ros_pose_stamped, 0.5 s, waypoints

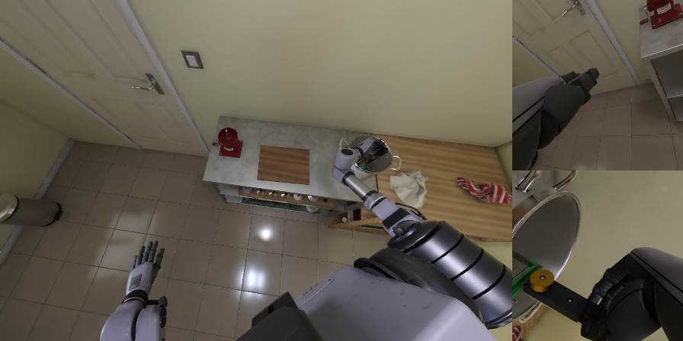R 215 -710 278, -68 -68 -27, 71 -70 -4, 19, tips 16 29 124, 22 64 126, 5 63 125, -12 62 122, -31 61 109. L 301 341 264, 0 0 -100, -99 15 0, 28, tips 55 -104 74, 30 -143 97, 5 -150 106, -20 -144 97, -44 -120 89. Base. Head -32 69. Camera 207 -29 1005, 31 -19 -93, -53 -85 0
right_pose: {position: {x: 0.2145, y: -0.7103, z: 0.2778}, orientation: {x: 0.731, y: 0.320, z: -0.562, w: 0.216}}
right_gripper: {position: 0.0191}
right_thumb: {thumb_x: 0.0155, thumb_y: 0.0294, thumb_z: 0.1240}
right_index: {index_x: 0.0219, index_y: 0.0638, index_z: 0.1256}
right_middle: {middle_x: 0.0050, middle_y: 0.0633, middle_z: 0.1253}
right_ring: {ring_x: -0.0121, ring_y: 0.0624, ring_z: 0.1217}
right_little: {little_x: -0.0311, little_y: 0.0615, little_z: 0.1092}
left_pose: {position: {x: 0.3007, y: 0.3406, z: 0.2643}, orientation: {x: 0.652, y: -0.758, z: 0.001, w: 0.000}}
left_gripper: {position: 0.0276}
left_thumb: {thumb_x: 0.0551, thumb_y: -0.1039, thumb_z: 0.0745}
left_index: {index_x: 0.0303, index_y: -0.1428, index_z: 0.0967}
left_middle: {middle_x: 0.0050, middle_y: -0.1501, middle_z: 0.1062}
left_ring: {ring_x: -0.0201, ring_y: -0.1445, ring_z: 0.0974}
left_little: {little_x: -0.0437, little_y: -0.1195, little_z: 0.0887}
base: {forward: 0.0000, left: 0.0000, turn_left: 0.000}
head: {pan: -0.557, tilt: 1.201}

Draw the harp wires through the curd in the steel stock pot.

right_pose: {position: {x: 0.1770, y: -0.7773, z: 0.2787}, orientation: {x: 0.727, y: 0.321, z: -0.567, w: 0.216}}
right_gripper: {position: 0.0046}
right_thumb: {thumb_x: 0.0218, thumb_y: 0.0785, thumb_z: 0.0949}
right_index: {index_x: 0.0189, index_y: 0.0328, index_z: 0.1106}
right_middle: {middle_x: 0.0050, middle_y: 0.0473, middle_z: 0.1181}
right_ring: {ring_x: -0.0121, ring_y: 0.0544, ring_z: 0.1187}
right_little: {little_x: -0.0311, little_y: 0.0585, little_z: 0.1082}
left_pose: {position: {x: 0.3008, y: 0.3401, z: 0.2642}, orientation: {x: 0.652, y: -0.758, z: 0.001, w: 0.000}}
left_gripper: {position: 0.0278}
left_thumb: {thumb_x: 0.0552, thumb_y: -0.1039, thumb_z: 0.0744}
left_index: {index_x: 0.0303, index_y: -0.1436, index_z: 0.0960}
left_middle: {middle_x: 0.0050, middle_y: -0.1534, middle_z: 0.1019}
left_ring: {ring_x: -0.0205, ring_y: -0.1444, ring_z: 0.0974}
left_little: {little_x: -0.0447, little_y: -0.1225, little_z: 0.0848}
base: {forward: 0.0003, left: 0.0000, turn_left: 0.000}
